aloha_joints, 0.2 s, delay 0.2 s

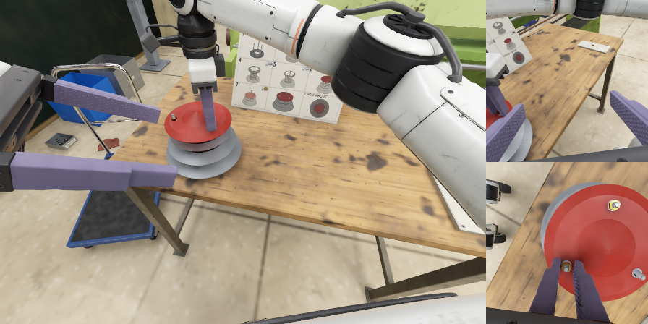R joints 97 -4 -85 46 92 -98 138, 558 20 157, 0 0 -100, 100 5 0, 20. L joints 45 39 -6 135 -80 90 4, 349 79 298, 21 -83 -52, -95 -29 8, 128. Torso joints 369. Base. Camera 147 -10 474, 64 -8 -76, -13 -99 0
[0.782, 0.675, -0.098, 2.358, -1.400, 1.579, 0.076, 1.00, 1.695, -0.078, -1.486, 0.794, 1.612, -1.712, 2.403, 0.16, 0.369, 0.000, 0.000, 0.000]

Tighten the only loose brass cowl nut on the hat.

[0.785, 0.675, -0.099, 2.357, -1.399, 1.580, 0.078, 1.00, 1.697, -0.082, -1.488, 0.788, 1.612, -1.714, 1.542, 0.16, 0.368, 0.000, 0.000, 0.000]
